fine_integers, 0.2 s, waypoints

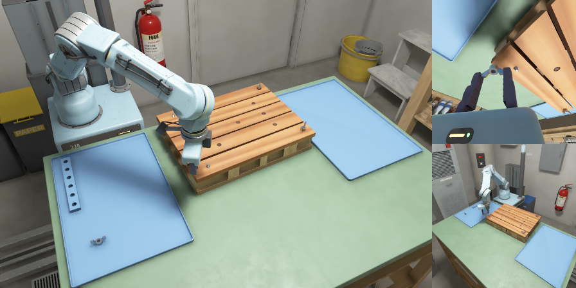R 607 264 128, 0 0 -100, -87 50 0, 38. Base. Camera 1233 39 821, -66 30 -69, 41 91 0
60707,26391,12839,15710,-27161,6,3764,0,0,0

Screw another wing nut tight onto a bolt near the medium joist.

58962,29814,12739,17453,-26076,11,121,0,-4,-1
